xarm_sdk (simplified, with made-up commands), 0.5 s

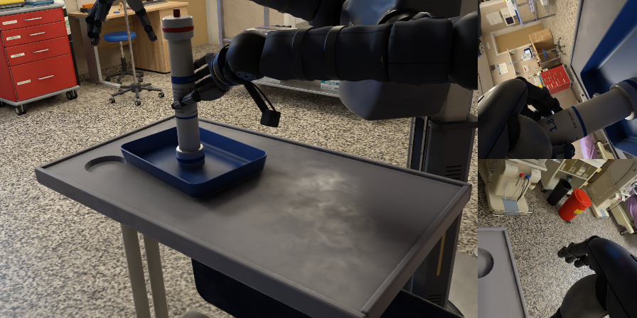R 624 50 1157, 0 0 -100, 100 0 0, 96, tips 15 -12 123, 21 106 124, 4 106 125, -13 107 122, -28 104 102. L 505 211 1062, 82 -34 -46, 41 91 6, 35, tips 15 -21 124, 21 -72 126, 4 -69 125, -12 -66 121, -28 -67 109. Camera 473 1085 1329, -6 -91 -41, -99 9 -5
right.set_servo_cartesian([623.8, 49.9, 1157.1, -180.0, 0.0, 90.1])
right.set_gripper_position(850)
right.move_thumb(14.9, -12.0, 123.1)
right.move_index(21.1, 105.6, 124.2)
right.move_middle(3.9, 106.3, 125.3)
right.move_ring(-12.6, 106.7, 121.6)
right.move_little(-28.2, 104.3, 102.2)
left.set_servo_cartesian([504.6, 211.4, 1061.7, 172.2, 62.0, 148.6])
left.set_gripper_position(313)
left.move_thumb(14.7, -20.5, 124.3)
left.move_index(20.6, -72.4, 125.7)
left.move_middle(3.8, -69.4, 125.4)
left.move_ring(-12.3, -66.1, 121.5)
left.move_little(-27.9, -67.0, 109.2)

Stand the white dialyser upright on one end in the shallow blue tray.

right.set_servo_cartesian([623.9, 50.1, 1157.1, -180.0, 0.0, 90.1])
left.set_servo_cartesian([505.0, 211.7, 1062.3, 172.1, 62.1, 148.6])
left.set_gripper_position(555)
left.move_thumb(14.8, -5.5, 124.4)
left.move_index(20.7, -89.3, 125.7)
left.move_middle(3.8, -87.2, 125.5)
left.move_ring(-12.3, -84.9, 121.5)
left.move_little(-28.8, -89.8, 109.3)
